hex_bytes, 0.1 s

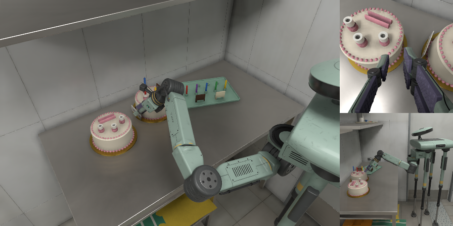R -136 727 829, -59 73 33, 49 0 87, 24. Base. Camera 897, 0 67 75, 100 0 0

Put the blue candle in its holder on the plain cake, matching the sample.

7A091D7B47B8834856CBC800800800
